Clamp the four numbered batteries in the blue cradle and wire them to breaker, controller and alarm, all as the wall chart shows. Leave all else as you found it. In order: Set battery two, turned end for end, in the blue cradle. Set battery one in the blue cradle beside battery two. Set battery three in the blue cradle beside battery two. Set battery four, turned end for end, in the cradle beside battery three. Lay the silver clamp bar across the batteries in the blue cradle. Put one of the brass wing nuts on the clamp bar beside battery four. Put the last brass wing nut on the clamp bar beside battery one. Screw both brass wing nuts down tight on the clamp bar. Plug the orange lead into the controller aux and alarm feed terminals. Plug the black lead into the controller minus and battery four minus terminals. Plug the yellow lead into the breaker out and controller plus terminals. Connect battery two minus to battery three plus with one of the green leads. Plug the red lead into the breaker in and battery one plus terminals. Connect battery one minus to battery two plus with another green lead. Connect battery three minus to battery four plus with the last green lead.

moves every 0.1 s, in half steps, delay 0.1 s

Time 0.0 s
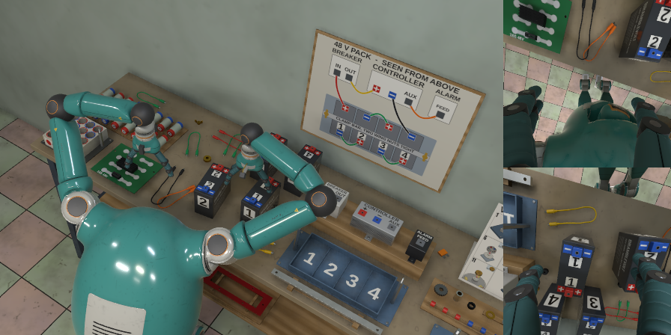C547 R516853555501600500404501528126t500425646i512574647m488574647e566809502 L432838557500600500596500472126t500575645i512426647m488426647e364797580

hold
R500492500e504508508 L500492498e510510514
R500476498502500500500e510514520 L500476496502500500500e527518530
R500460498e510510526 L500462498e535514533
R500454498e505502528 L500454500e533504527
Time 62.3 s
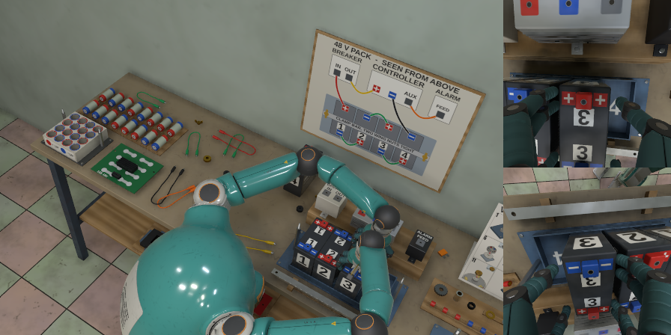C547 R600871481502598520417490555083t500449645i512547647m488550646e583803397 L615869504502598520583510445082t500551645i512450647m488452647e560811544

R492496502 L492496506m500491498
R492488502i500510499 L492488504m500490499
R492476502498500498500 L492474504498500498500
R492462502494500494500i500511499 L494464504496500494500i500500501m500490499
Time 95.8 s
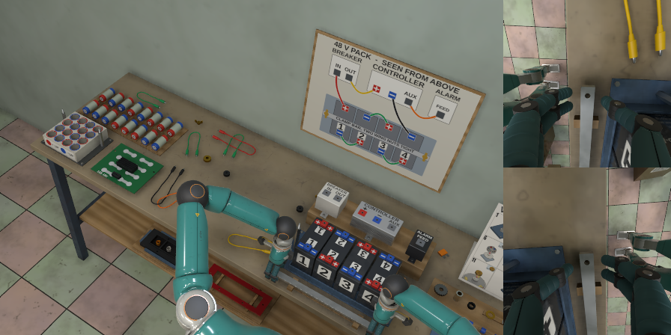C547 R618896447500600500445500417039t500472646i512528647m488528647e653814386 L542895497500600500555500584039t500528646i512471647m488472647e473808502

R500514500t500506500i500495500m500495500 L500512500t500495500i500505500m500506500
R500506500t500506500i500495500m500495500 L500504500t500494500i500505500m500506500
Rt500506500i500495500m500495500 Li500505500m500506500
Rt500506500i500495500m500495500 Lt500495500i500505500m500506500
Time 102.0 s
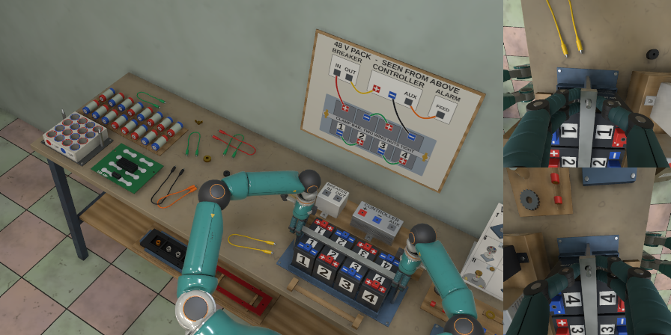C547 R636871475500600500446500416016t500484645i512517646m488518646e645809401 L560869523500600500554499584016t500519645i512485646m488485646e489804500

R500502500
R500504500t500515494i500488496m500487496 L500504500t500484494i500511496m500513496
R500502500t500505498i500496499m500496499 L500502500t500495499i500504499m500504499
Rt500499500i500501500m500501500 Lt500501500i500499500m500499500e500496498
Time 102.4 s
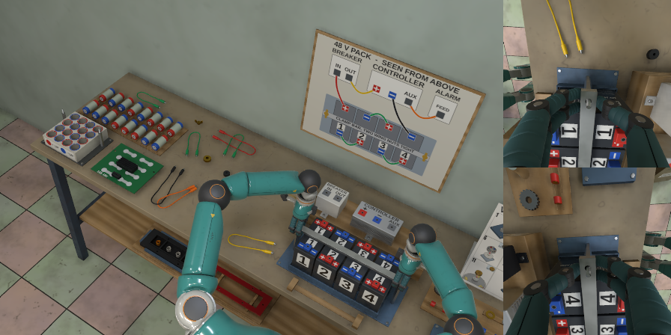C547 R636871475500600500446500416017t500484645i512518646m488518646e645810401 L560869523500600500554500584016t500519645i512485646m488485646e489804500

R500500500t500498500i500502500m500502500 L500500500t500502500i500498500m500498500
Rt500497500i500503500m500503500 Lt500503500i500497500m500497500
R500494500t500497500i500504500m500504500 L500494500t500503500i500496500m500496500
R500490500t500489500i500509500m500509500 L500488500t500510500i500489500m500489500
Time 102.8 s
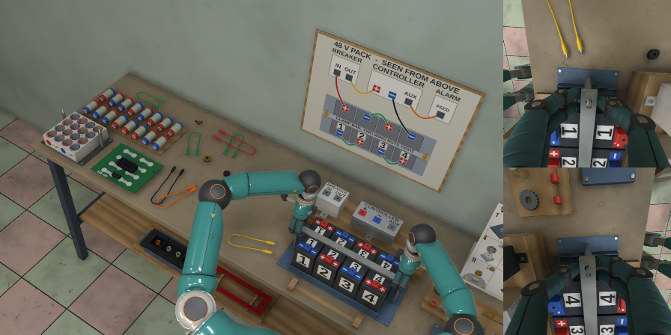C547 R636871475500600500446500416022t500481645i512520646m488520646e645810401 L560869523500600500554500584022t500522646i512483647m488483647e489804500

R500480500t500491500i500507500m500507500 L500480500t500507500
R500470502t500493500e494482502 L500472500t500504500
R500462502e490480502 L500462500
R500458500e490478502 L500458500
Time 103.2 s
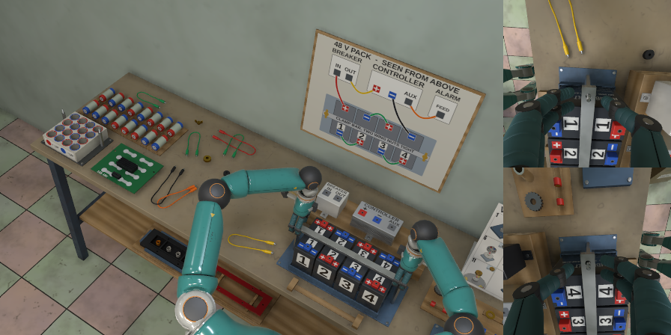C547 R636866475500600500446500416039t500472645i512527646m488527646e644808400 L560864523500600500554499584039t500529646i512473647m488473647e489802499

R500466498e494484498 L500466500
R500474500 L502474500
R500488500 L500488500
hold
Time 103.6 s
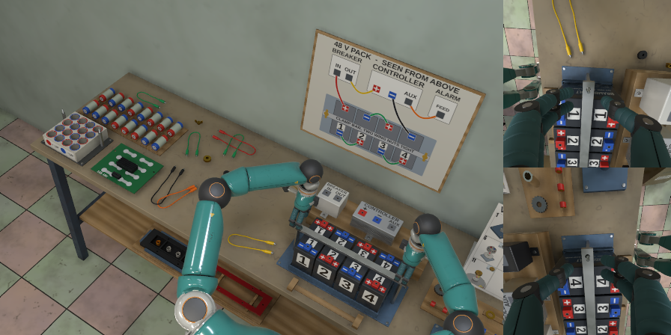C547 R636859475500600500446500416039t500471645i512528646m488528646e642804400 L560857523500600500554500584039t500529646i512472647m488472647e489800498

hold
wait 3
R502502500
hold
hold
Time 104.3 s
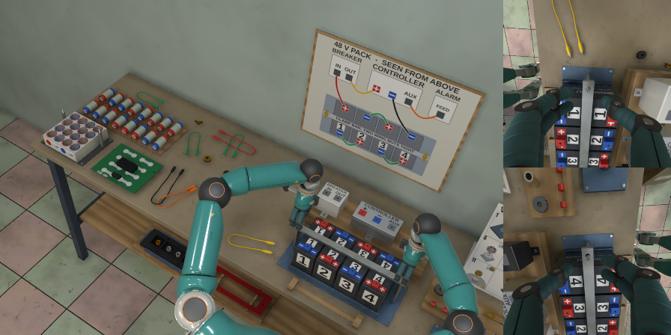C547 R636859475500600500446500416040t500471645i512528646m488528646e642804400 L560857523500600500554500584039t500529646i512472647m488472647e489799498

hold
Rt500497501i500503501m500503501
Rt500486504i500514504m500514504
Rt500474504i500527503m500527503
Rt500464501i500539500m500539500
Rt500468497i500531497m500532497
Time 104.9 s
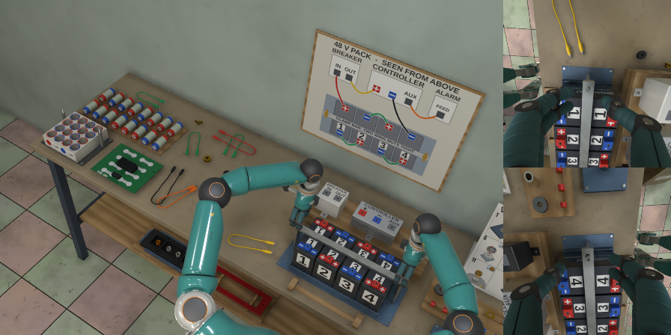C547 R636859475500600500446500416075t500453650i512546650m488546650e642804400 L560857523500600500554500584039t500529646i512472647m488472647e489799498

Rt500479496i500522496m500522496
Rt500488496
Rt500495498i500505499
hold
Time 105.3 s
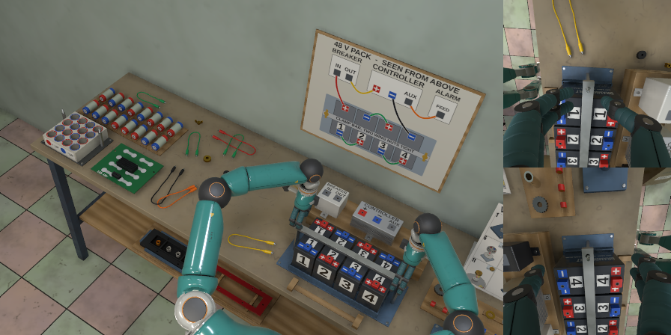C547 R636859475500600500446500416126t500426646i512573647m488573647e642804400 L560857523500600500554500584039t500529646i512472647m488472647e489799498

Lt500501500i500498500m500498500
Lt500511503i500489503m500489503
Lt500527504i500473504m500473504
Lt500539501i500463501m500462501
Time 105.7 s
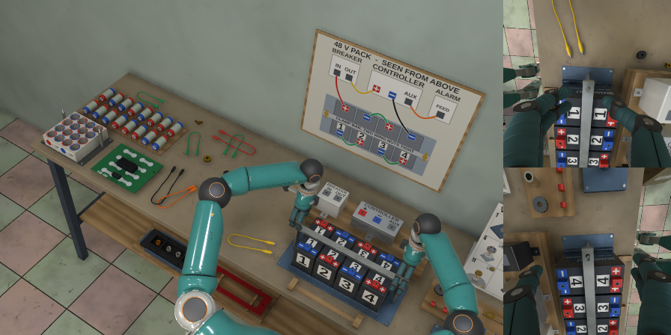C547 R636859475500600500446500416126t500425645i512574647m488574647e642804400 L560857523500600500554500584051t500534647i512467648m488467648e489799498

Lt500535497i500465497m500464497
Li500477496
Lt500511497
hold
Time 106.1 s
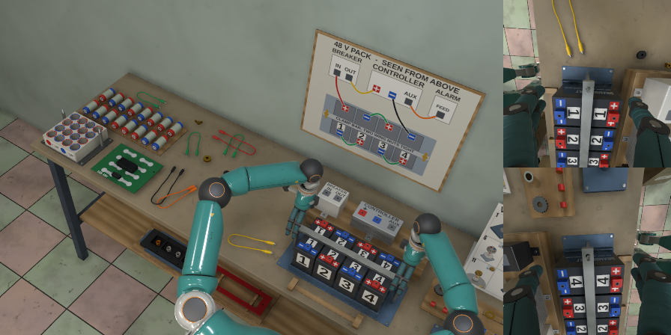C547 R636859475500600500446500416126t500425645i512574647m488574647e642804400 L560857523500600500554500584126t500573646i512428647m488428648e489799498

Lt500502499
R502490498t500508500i500493500m500493500
R508468494t500513500i500488500m500488500
R528456479500508500500t500512500i500489500m500488500
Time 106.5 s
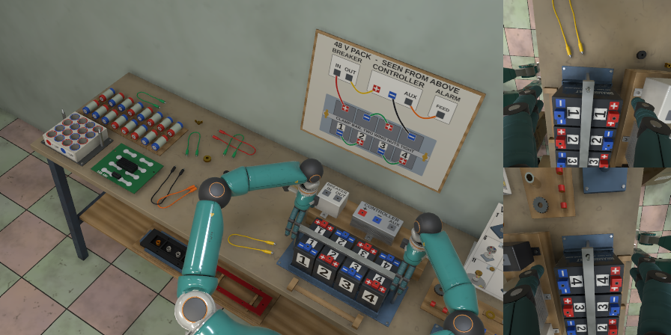C547 R637857474500600500446500416124t500429646i512570647m488570647e642804400 L560857523500600500554500584126t500575645i512426647m488426647e489799498

R561470455500524500500t500509500i500490500m500489500
R591490434498538500500t500507500i500489500m500489500
R603502426498540500500t500506500i500489500m500489500 L502500500
R595506432500536500500t500505500i500489500m500489500
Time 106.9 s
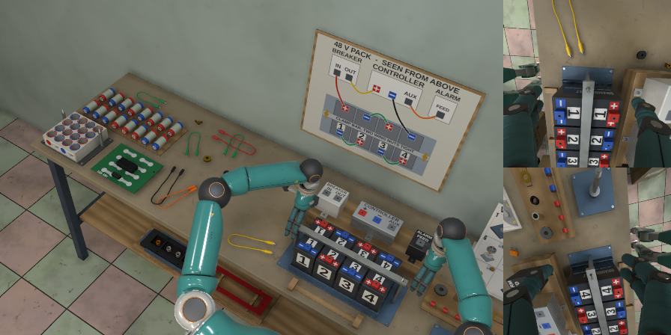C547 R652852464500600500430500428097t500442646i512556647m488555647e646802392 L560857523500600500554500584126t500575645i512426647m488426647e489799498

R575504445500530500500t500506500i500489499m500489498
R551502463498520500500t500507500i500489495m500489493
R524502484t500508500i500489490m500488488
R506500496500502500500t500509498i500487485m500488486
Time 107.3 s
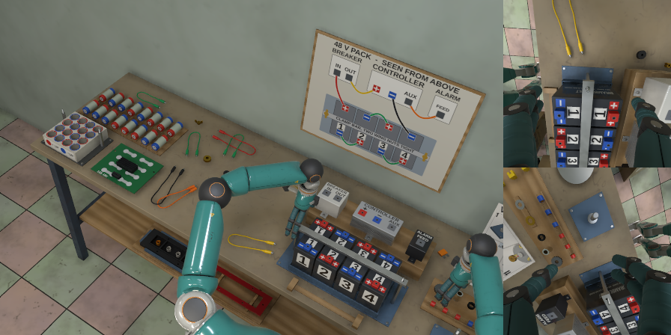C547 R666853453500600499418499443076t500449646i512542644m488541643e650804382 L560857523500600500554500584126t500575645i512426647m488426647e489799498

R500500500t500509495i500489488m500489490
Rt500509492i500490493m500489495
Rt500509488i500490497m500490498
Rt500511488i500494499m500494499
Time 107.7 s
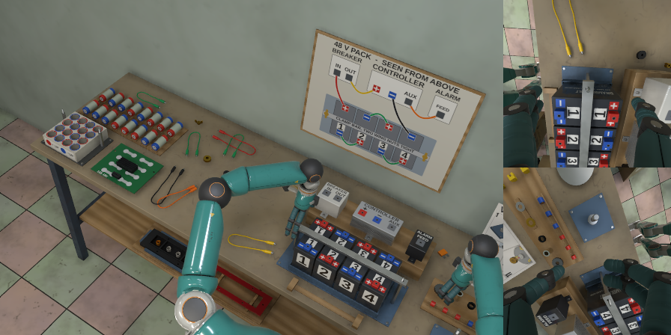C547 R666853453500600499418499443050t500460640i512528631m488527631e651804381 L560857523500600500554500584126t500575645i512426647m488426647e489799498

Rt500510492i500495500m500496500
R498498502t500508496i500497500m500498500
Rt500506499
Rt500505500
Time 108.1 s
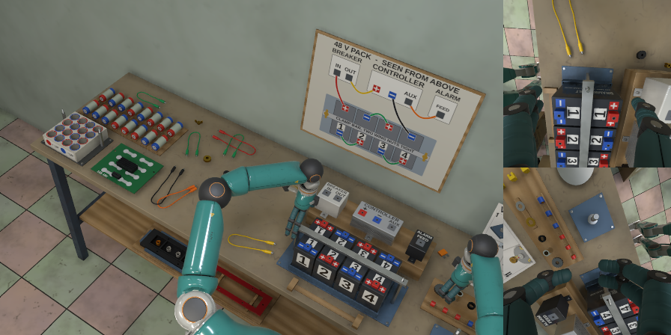C547 R666853453500600499418499443033t500472629i512522631m488522631e650804381 L560857523500600500554500584126t500575645i512426647m488426647e489799498

Rt500504500
Rt500502500
Rt500504499i500497499m500496499 B501501501
Rt500501500i500499500m500499500 B503503503
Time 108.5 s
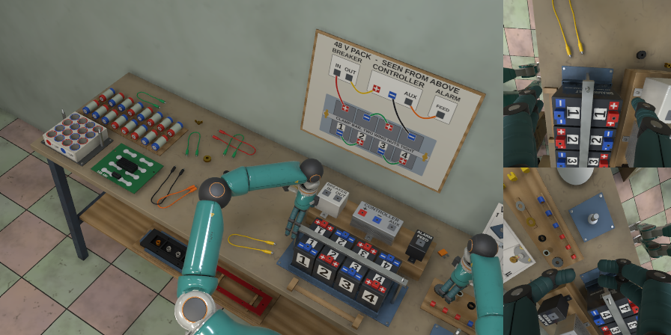C547 R666853453500600499418499443028t500476629i512521630m488521631e650804381 L560857523500600500554500584126t500575645i512426647m488426647e489799498

Rt500501500 B506506505
B508509508
Ri500501500m500501500 B511512510
B513514513
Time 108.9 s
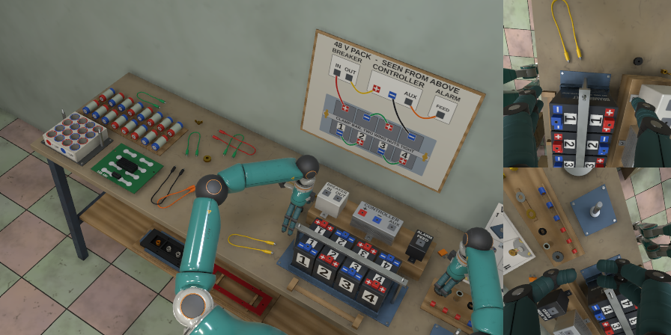C547 R664853460500600500419499442025t500478629i512520630m488520631e650804387 L556857528500600500552500585126t500575645i512426647m488426647e486799501

B515516515
B517519517
B520522519
B522524521
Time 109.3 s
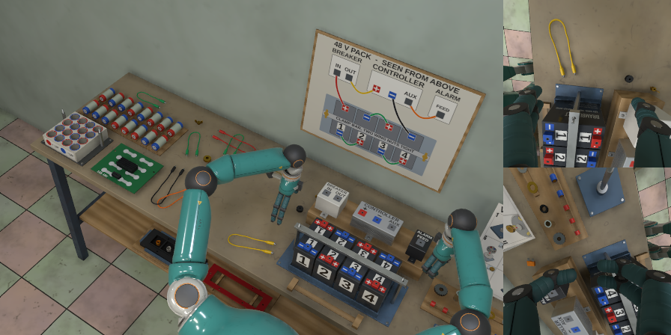C547 R657853477500600500422499438026t500478629i512521630m488521630e647804402 L546857539500600500548499588126t500575645i512426647m488426647e479799509

B523526523
B525528525
B527530527
B528532529
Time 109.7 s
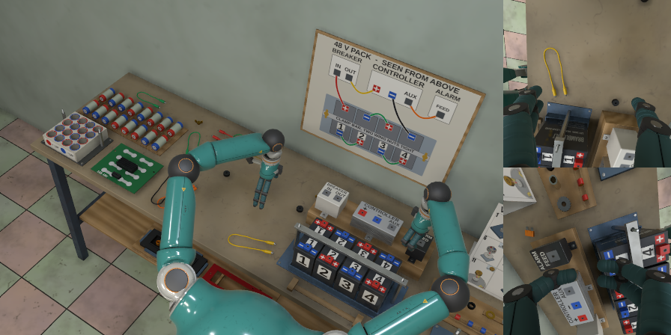C547 R645853502500600499426499432026t500478629i512521630m488521630e640804425 L530857556500600500541499591126t500575645i512426647m488426647e465799520

B530534530
R500500500 B531535531
B532536532
B533537533
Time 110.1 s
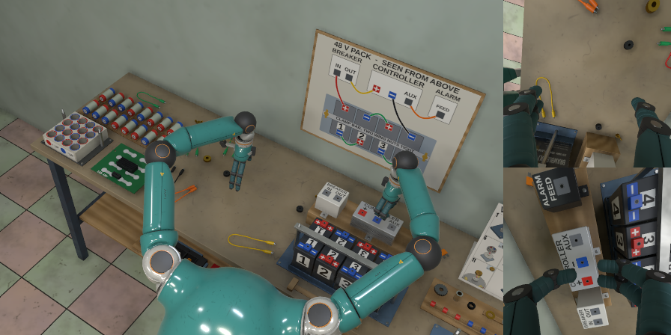C547 R627853533500600499433499426026t500478629i512521630m488521630e630804455 L507857576500600500533500594126t500575645i512426647m488426647e447799533

B534539534
B535540535
B535540535
B535540536
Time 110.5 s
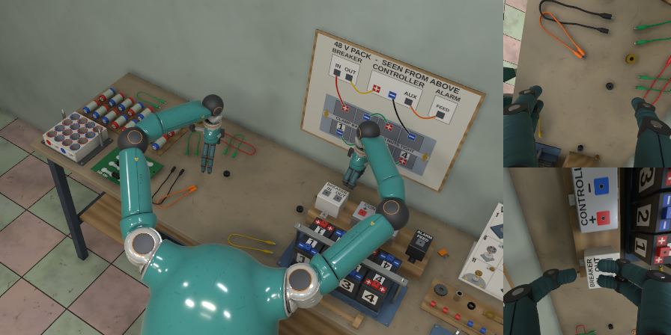C547 R604853565500600499441499419026t500478629i512521630m488521630e615804488 L480857595500600500523500597126t500575645i512426647m488426647e425799547

B536541536
B536541536
B535540535
B535540535
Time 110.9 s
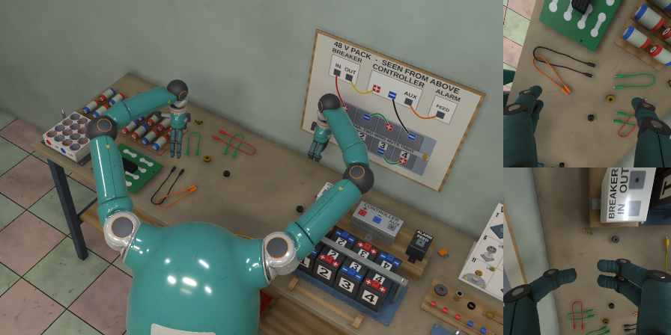C547 R575853596500600499451499413026t500478629i512521630m488521630e595804521 L449857613500600500512500599126t500575645i512426647m488426647e400799558

B535539535
B534539534
B533538533
B533537533
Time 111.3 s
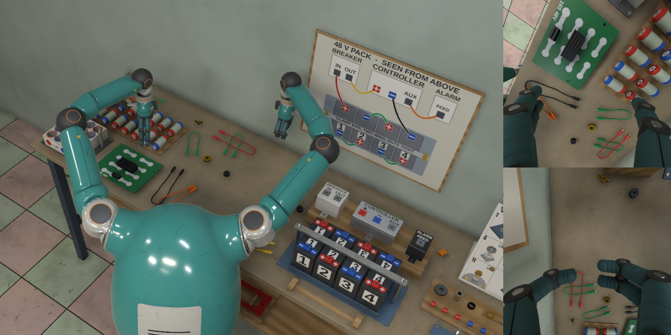C547 R545853623500600499460499408026t500478629i512521630m488521630e573804550 L418857626500600500501500600126t500575645i512426647m488426647e374799567

B532535532
B530534530
B528532528
B527530527
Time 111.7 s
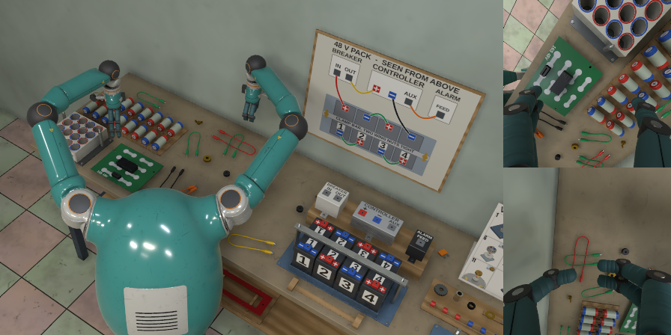C547 R516853644500600499469499405026t500478629i512521630m488521630e550804575 L389857635500600500492500600126t500575645i512426647m488426647e351799572

B526529526
B524527524
B522524522
B520522520
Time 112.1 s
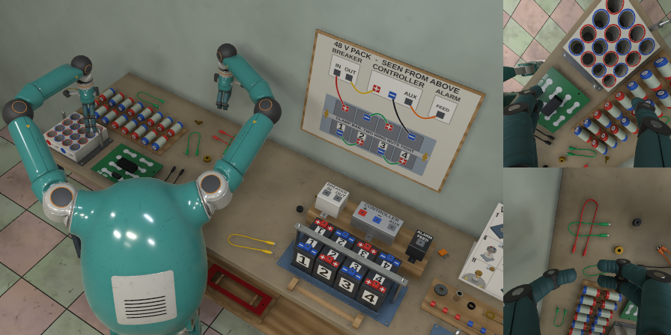C547 R491853659500600499476499403026t500478629i512521630m488521630e529804593 L365857640500600500484500599126t500575645i512426647m488426647e331799574

B518520517
B515517515
B513514513
B511512511
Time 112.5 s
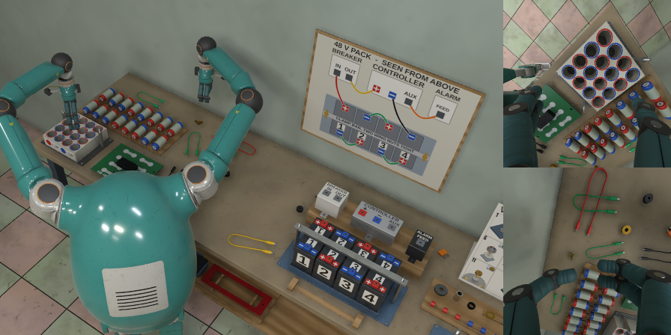C547 R473853668500600499481499402026t500478629i512521630m488521630e514804605 L348857643500600500479500598126t500575645i512426647m488426647e317799575

B509510509
B506507506
B504504503
hold
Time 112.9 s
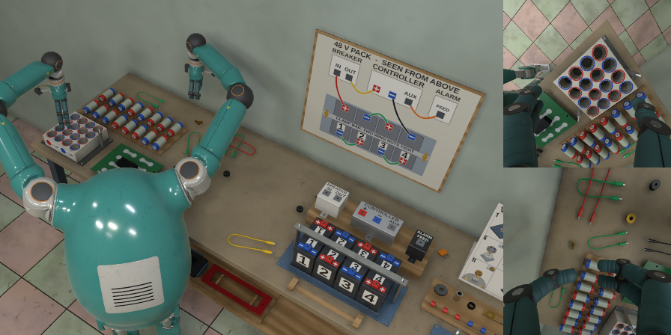C547 R465853672500600499484499401026t500478629i512521630m488521630e506804610 L341857644500600500477500597126t500575645i512426647m488426647e310799575

hold
hold
hold
hold
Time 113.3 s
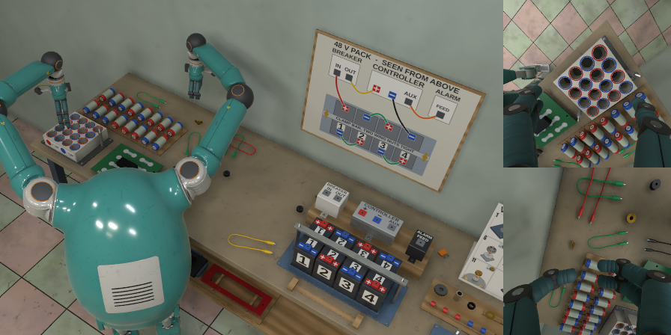C547 R465853672500600499484499401026t500478629i512521630m488521630e506804611 L341857644500600500477500597126t500575645i512426647m488426647e310799575

hold
hold
R500526508
R500556520
R503588530500502500500
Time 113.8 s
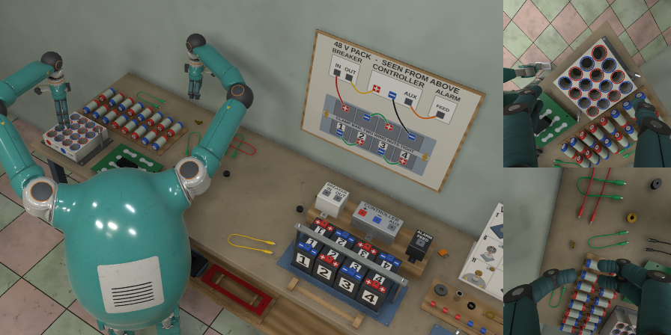C547 R465855673500600499484499401026t500478629i512521630m488521630e506805611 L341857643500600501477499597126t500575645i512426647m488426647e310799575

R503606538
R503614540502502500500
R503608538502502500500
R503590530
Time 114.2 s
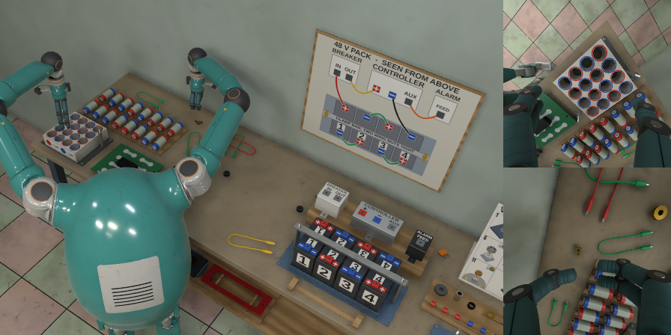C547 R466877680500600499483499402026t500478629i512521630m488521630e503815616 L341857644500600500477500597126t500575645i512426647m488426647e310799575

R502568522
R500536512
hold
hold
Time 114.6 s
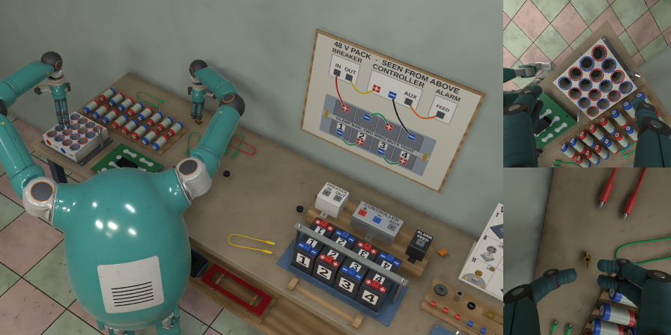C547 R466892685500600499482499402026t500478629i512521630m488521630e499823619 L341857644500600500477500597126t500575645i512426647m488426647e310799575

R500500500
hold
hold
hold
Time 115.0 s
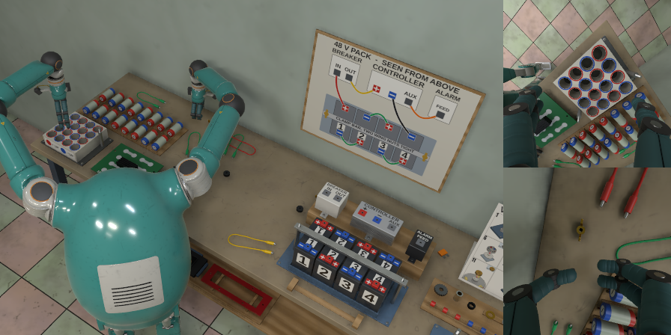C547 R466892685500600500482500402026t500478629i512521630m488521630e499823619 L341857644500600500476500597126t500575645i512426647m488426647e310799575

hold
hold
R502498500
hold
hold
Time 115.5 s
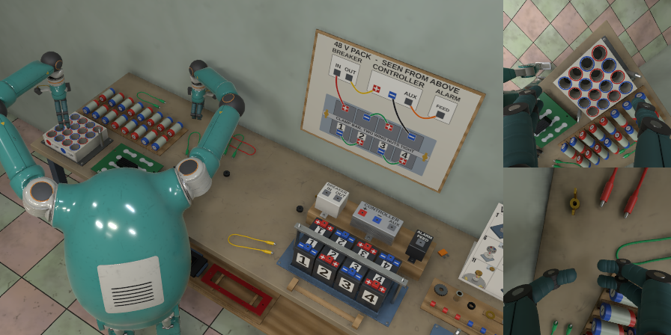C547 R466892685500600500482500402026t500478629i512521630m488521630e499822619 L341857644500600500476500597126t500575645i512426647m488426647e310799575

hold
R506500498502516500500t500494500i500507500m500507500
R512500498502532502500
R518500500502546502500e514492492
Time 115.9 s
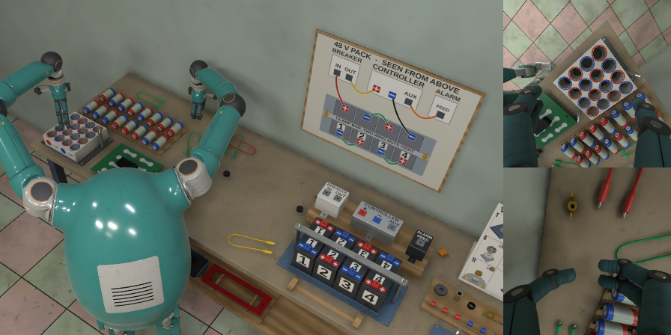C547 R467892685500600501474501403031t500475629i512524630m488523631e500822619 L341857644500600500477500597126t500575645i512426647m488426647e310799575

R524502500502558502500i500502500e514488492
R524500498502564502500t500499500
R524500498502564502500
R526500498504562502500
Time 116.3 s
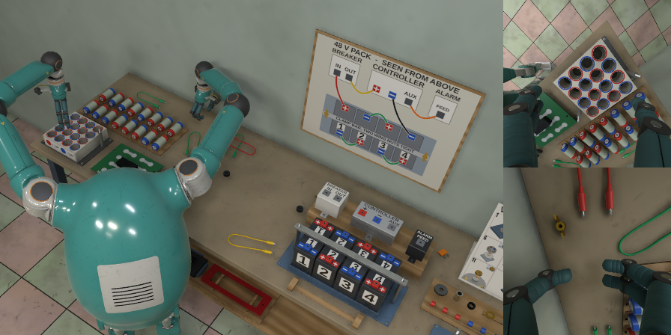C547 R472892685499600503436502424039t500472629i512527630m488527631e504820617 L341857644500600500476500597126t500575645i512426647m488426647e310799575

R526500500504562502500
R524500498502564502500
R524500498502564502500
R524500500502564502500
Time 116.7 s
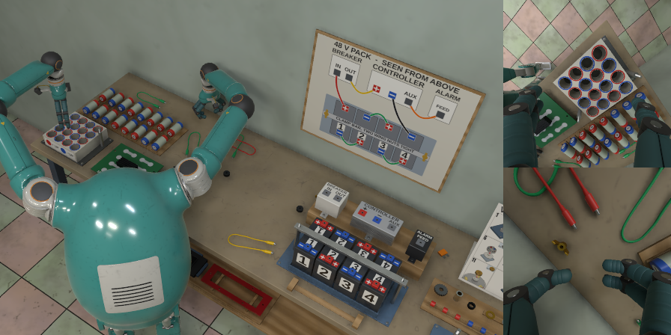C547 R477892684500600505408502462039t500472629i512527630m488528631e508819615 L341857644500600500476500597126t500575645i512426647m488426647e310799575

R524500500504564502500
R524500500504564502500
R524498498502562502500
R524500498502562502500
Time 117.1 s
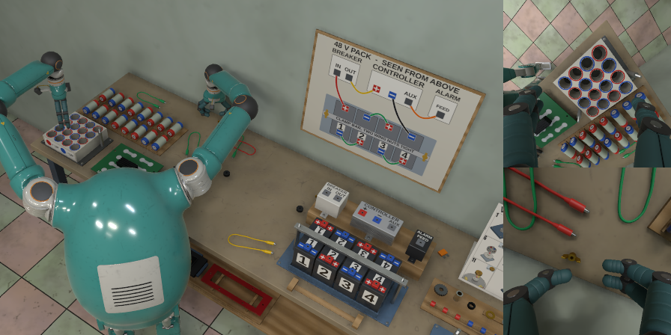C547 R483892684502600508400501509039t500472629i512527630m488528631e511818613 L341857644500600500476500597126t500575645i512426647m488426647e310799575

R526500498504564502500e510490492
R524500498504564502500e506488494
R522500500502562502500
R520500500502552502500
